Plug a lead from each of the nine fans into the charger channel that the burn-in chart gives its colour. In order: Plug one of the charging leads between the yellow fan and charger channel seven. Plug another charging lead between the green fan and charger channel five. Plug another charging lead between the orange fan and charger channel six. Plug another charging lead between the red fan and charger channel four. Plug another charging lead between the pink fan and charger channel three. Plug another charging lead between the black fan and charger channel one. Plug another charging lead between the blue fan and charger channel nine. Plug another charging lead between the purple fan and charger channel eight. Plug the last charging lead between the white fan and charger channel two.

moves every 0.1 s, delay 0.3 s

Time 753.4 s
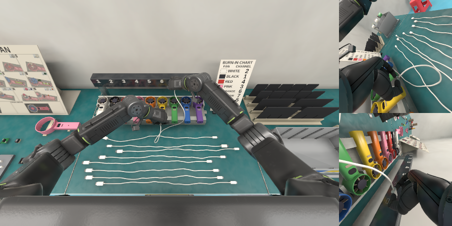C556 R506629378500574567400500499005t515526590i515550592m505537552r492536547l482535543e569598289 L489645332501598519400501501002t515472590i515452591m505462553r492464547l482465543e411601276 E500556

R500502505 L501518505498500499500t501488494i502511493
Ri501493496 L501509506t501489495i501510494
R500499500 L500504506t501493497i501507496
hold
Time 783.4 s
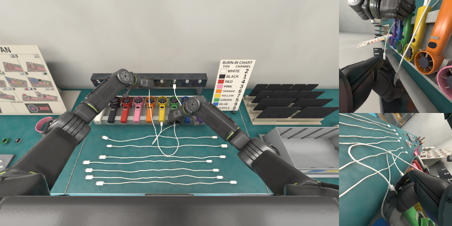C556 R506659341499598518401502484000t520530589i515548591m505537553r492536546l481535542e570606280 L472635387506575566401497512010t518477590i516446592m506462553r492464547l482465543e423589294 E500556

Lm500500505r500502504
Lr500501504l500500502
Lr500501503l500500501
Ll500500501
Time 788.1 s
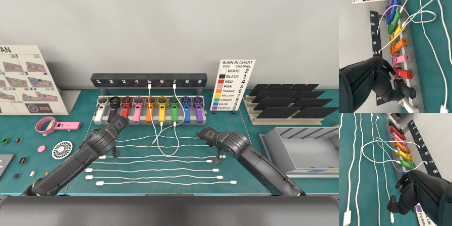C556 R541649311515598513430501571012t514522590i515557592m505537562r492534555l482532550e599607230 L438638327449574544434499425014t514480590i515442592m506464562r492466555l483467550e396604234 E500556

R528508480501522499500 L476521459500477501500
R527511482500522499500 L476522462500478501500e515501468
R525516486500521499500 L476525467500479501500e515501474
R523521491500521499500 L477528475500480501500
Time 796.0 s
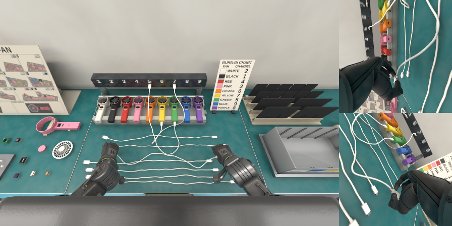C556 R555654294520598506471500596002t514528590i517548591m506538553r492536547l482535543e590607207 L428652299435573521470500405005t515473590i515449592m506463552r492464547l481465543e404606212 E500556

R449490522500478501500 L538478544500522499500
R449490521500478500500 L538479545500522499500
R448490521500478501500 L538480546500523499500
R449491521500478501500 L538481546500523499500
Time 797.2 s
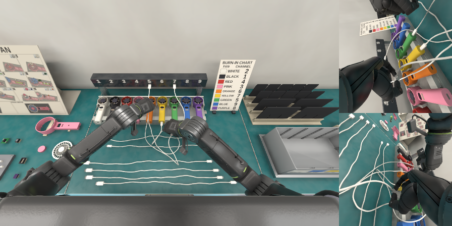C556 R500642318510598519410501543002t514528590i517548591m506538553r492536547l482535543e572618255 L471631349471573562409499458004t514473590i516449592m506463552r492464547l481465543e409607264 E500556

R459499522500481501500e484468555 L525494542500519499500
R467501520500484501500e481474540 L519497536501516499500
R476501516501488501500t504515493 L513498527501511499500
R485500510501493501500 L508498517501507499500
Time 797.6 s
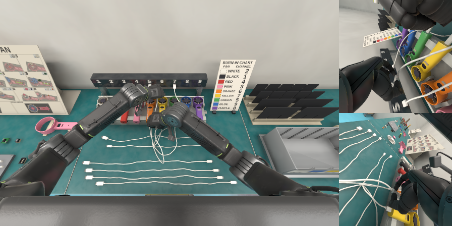C556 R484640324505598520402501521002t514528590i517548591m506538553r492536547l482535543e563612274 L482626364486573567402499481004t514473590i516449592m506463552r492464547l481465543e415598281 E500556

R493500504
Rt503513493i502488492 L502498502t503487493i502513492
Rt502508496i501492495 Lt502492496i500509495
Rt501506497i501494496 Lt502493497i502507496
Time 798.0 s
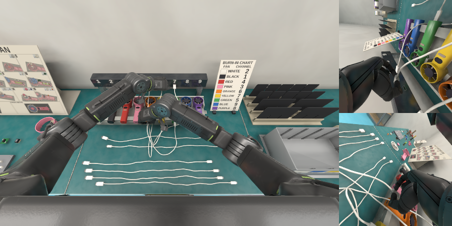C556 R472641331501598521400500501002t515528590i517548591m506538553r492536547l482535543e557605284 L489626376499573568400500499004t514473590i516449592m506463552r492464547l481465543e420592290 E500556

Ri501494497 Li501507497
Lt500493497
hold
R501499498500499500500 L500499498
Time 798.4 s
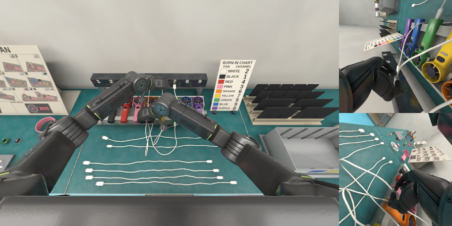C556 R471641331500598521400500501002t516528590i516548591m506538553r492536547l482535543e556604284 L490626377500573568400500500005t516473590i515449592m506463552r492464547l481465543e421591291 E500556

hold
L501499498
hold
R501500499
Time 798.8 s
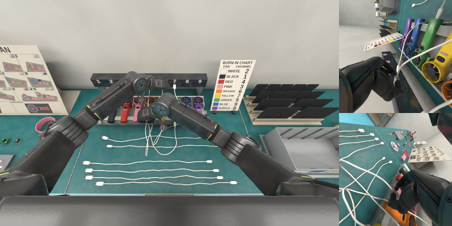C556 R471641331500598521400500501002t516528590i515548591m506538553r492536547l482535543e557604284 L490626377500573568400500500005t515473590i515449592m506463552r492464547l481465543e421591291 E500556

hold
R501501499
R500506500 L500503500499501500500
R500513500499499500500 L499509501
R499522501499498500500 L498517504498503501500
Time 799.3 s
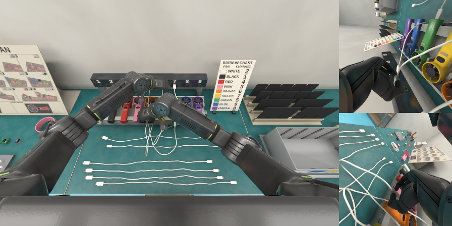C556 R472641331500598521400500500002t516528590i515548591m506538553r492536547l482535543e557604284 L490626377500573568400500500005t515473590i515449592m506463552r492464547l481465543e421591291 E500556

R499529502498497499500 L498521505498504501500
R499533503498496499500 L499518507498504501500
R499532503t500508496i502492495 L499512507
R500526504499497500500t500510495i502491494 L500506507
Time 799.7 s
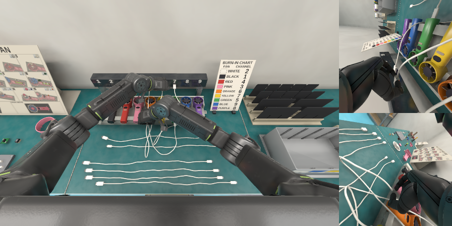C556 R471646332500598520400500498003t516528590i515548591m506538553r492536547l482535543e556605284 L489630378501574567400500503005t515473590i515449592m506463552r492464547l481465543e422591291 E500556

R500518506t500511494i502489493 L501502505
R500510506t500513493i502488492
R501504506t500508496i501492495
Rt500506497i501494496
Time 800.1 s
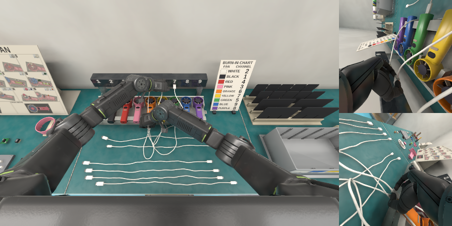C556 R471657333500598517400501494002t516528590i516548591m506538553r492536547l482535543e552605283 L489634381503575566400499505005t515473590i515449592m506463552r492464547l481465543e425591293 E500556

hold
hold
hold
R501499500500502502500 L500499499499500500500
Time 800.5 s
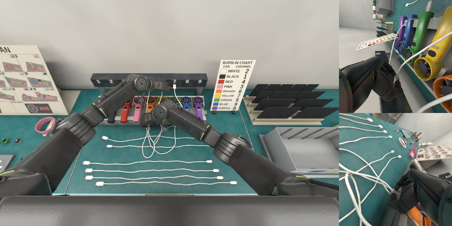C556 R471659335500598517400501494003t515527590i515548591m506538553r492536547l482535543e550605284 L489635382503575566400499505005t515473590i515449592m506463552r492464547l481465543e426591293 E500556

R501499501499504503500 L500499501
R500499504499504503500 L500499504
R500499506 L501499506
R500499505t500508497i501493497
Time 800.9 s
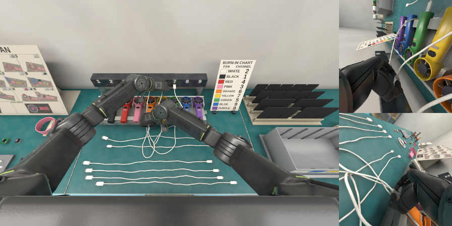C556 R471659336499598517400500495003t515527590i516548591m506538553r492536547l482535543e550605284 L489635382503576566400499505005t515473590i515449592m506463552r492464547l481465543e426591293 E500556

Li502508495
Rt500510496i502491496 L500500502t499491496i502509495
Rt500512494i502489494 Lt499489495i502511494
Rt500514493i502488493 Lt500487494i502512493
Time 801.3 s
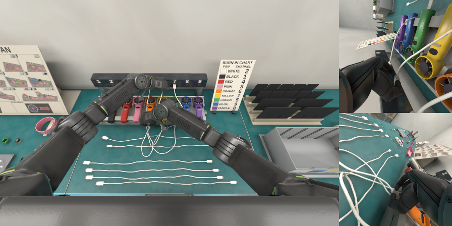C556 R471659338497599517400498498003t516527590i515548591m506538553r492536547l482535543e550605285 L489634384503576565400499505005t516473590i515449592m506463552r492464547l481465543e428590295 E500556

Rt500516492i501487492 Lt500486493i503513492
Rt501517491i501485491 Lt500484492i503515491
hold
R502500503i503485490
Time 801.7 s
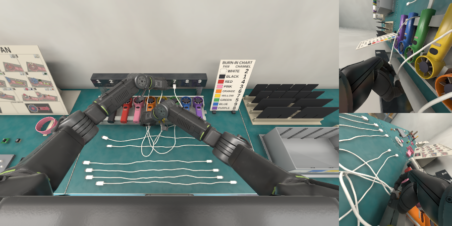C556 R471659338497599517400497498002t516528590i517548592m506538553r492536547l482535543e549605285 L489634384503576565400499505005t516474590i515449591m506463552r492464547l481465543e428590295 E500556

R502500504500498501500 L500500503500500501500
R502500505 L501500504
R502500505500498501500 L501500504
hold
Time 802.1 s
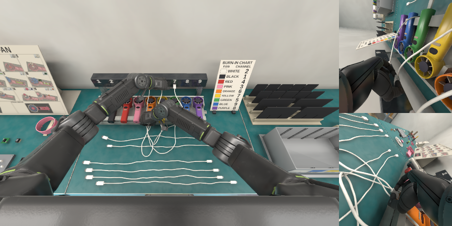C556 R471659338497599517400498498002t516528591i516548592m506538553r492536547l482535543e549605285 L489634384503576565400499505005t516474590i516449592m506463552r492464547l481465543e428590296 E500556

hold
hold
R502500505500500499500 L501501505500499500500
R502500507500499498500t501521487i504481486 L501501507500499499500t501480489i503518488
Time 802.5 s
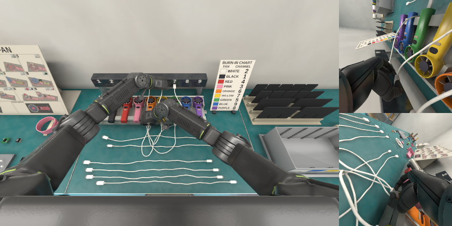C556 R471659339496599516400496495002t517528591i516548592m506538553r492536547l482535543e549604286 L489634385502576565400499505005t516474590i516449592m506463552r492464547l481465543e429590297 E500556

Rt501522486i504480485 Lt501479488i503519487
hold
Lt500479487
L500501504
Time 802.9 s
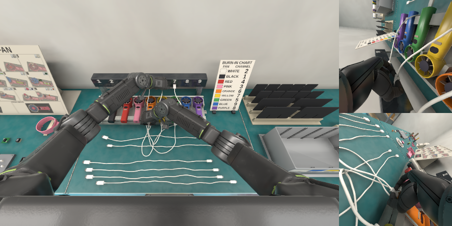C556 R471659340497599516400497495002t518528591i516548592m506538553r492536547l482535543e548604287 L489635386502576565400499505005t516474590i516449591m506463552r492464547l481465543e430590297 E500556

hold
hold
R502500506500496499500 L500501506500501502500
R502500508500493497500 L500501508
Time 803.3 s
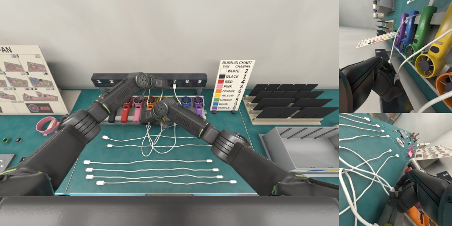C556 R471659340497599516400498494002t519528591i515548592m506538553r492536547l482535543e548603287 L489635386503576565400500505005t516473590i516449591m506463552r492464547l481465543e430590297 E500556

R501500508500493498500 L500501508500501502500
hold
hold
hold
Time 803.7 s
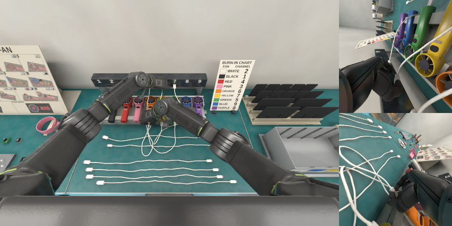C556 R471659341498599516400499490002t519529591i515548592m506538553r492536547l482535543e547602289 L489635387502576565400498506005t516473590i516449591m506463552r492464547l481465543e431589298 E500556

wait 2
R502500503t500522485 L500501502t500482490i503517490
R502501501t499518489i504483488m500500502r500500501l500500501 L500501501t500492496i501508496
Rt497507495i501494495m500500505r500499503l500500503 L500501500t500501500i500501500
R501501500500500499500t495497499i499505499m500498507r500498507l500499504 L500501499i500499500
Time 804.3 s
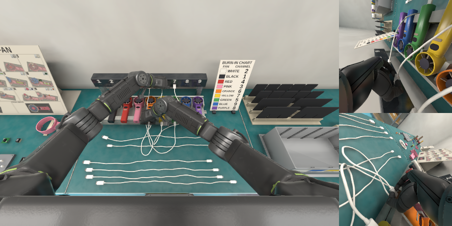C556 R471659341498599516401500487002t520529591i515548592m506538553r492536547l482535543e546601289 L489635387502576565400497506005t516473590i516449591m506463552r492464547l481465543e432589298 E500556

Rt495495500i499507500m500499507l501498505 Lt500502500i500498500
Rt495494501i499508501 Lt500502500i500497500
Ri499504501r500500502 Lt500505500i500495500
R501499497t499499500i500501500m499500503l500500501 Lt499504500i499495500m500501505r500502502l500500502
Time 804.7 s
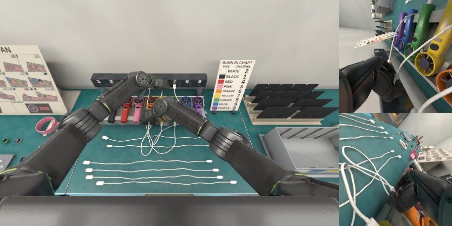C556 R471659340498599516401500487002t518528590i515549591m506537557r492535550l481535545e546602288 L489635386502576565400497506006t517474590i515449591m506463552r492464547l481465543e431589297 E500556

Rr500500501l500500501 Lt498502500i499497500m500500506r500502505l501502504
Lm500499506l500501503
R501499499t500497500i500503500m500501502 Lm500500506r500500506l501502505
R501496498 L501496497t499497500i500503499
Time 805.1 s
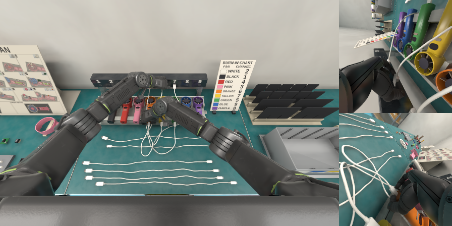C556 R471659340499599516401501487010t514523591i514556592m506536561r492534555l482533549e547602287 L489635386502576565400497506012t516478590i515445591m506463553r492464547l481465543e430589296 E500556

R501492497 L501493495t500499500i500501500
R502486494500501500500 L500489491t500496499i500503499
R505480491500502500500m500500499 L499485486500499500500t500500501i500499501
R516479486501506500500 L498485480499497499500t500501501
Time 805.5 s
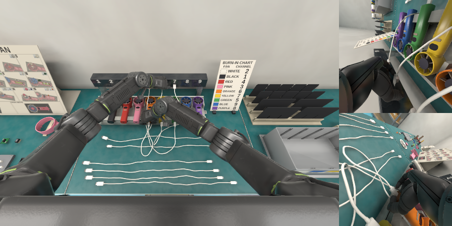C556 R471659339499599516401501487013t514521590i514558592m505537563r492534555l482533550e547602287 L489635386502576565400497506013t514478590i514443591m506463562r492466554l482467549e430589296 E500556

R529480483502510499500 L495488475498493498500
R543484479502514499500 L492494470496489497500t500501500
R552486477503517498500 L490499465494485496500
R557488476503519498500 L488502463493483496500
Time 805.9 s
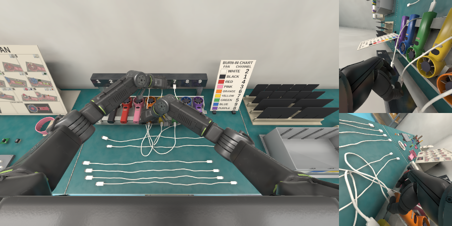C556 R473653337499599517401501490015t514521591i514559592m505537563r492534555l482533550e553603286 L489631381501576565400498504010t514477591i514444592m506463562r492466555l482468550e425589294 E500556

R558489477503520498500 L487503462493482495500
R560491480503520498500 L486503461494481495500
R562494482503521498500 L487504461494481495500
R564497485503521497500 L487504461493481496500
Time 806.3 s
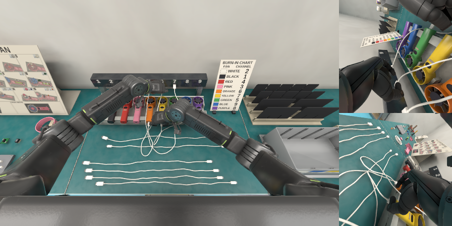C556 R490648330505598520400503509015t514521591i514559592m505537563r492534555l482533550e571607278 L485630370494580560401501488012t514478591i514444592m506463562r492466555l482468550e416593287 E500556

R566499487503521497500 L486504462493481496500
R567500489503521497500 L486504462493481495500
R567500490503521497500 L486504462493481495500
R567500490504522497500 L485505462493481496500
